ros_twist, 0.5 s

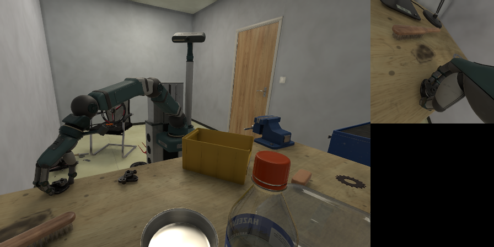R 433 -632 15, 2 1 -100, 46 -89 0, 35, tips 15 19 124, 21 73 125, 4 65 126. Camera 991 -598 326, -79 56 -26, 57 82 3

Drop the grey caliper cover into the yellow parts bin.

twist: {linear: {x: 0.010, y: 0.037, z: 0.079}, angular: {x: 0.00, y: 0.00, z: 0.03}}
gripper: {position: 0.018}
thumb: {thumb_x: 0.000, thumb_y: 0.000, thumb_z: 0.000}
index: {index_x: 0.000, index_y: 0.000, index_z: 0.000}
middle: {middle_x: 0.000, middle_y: 0.000, middle_z: 0.000}
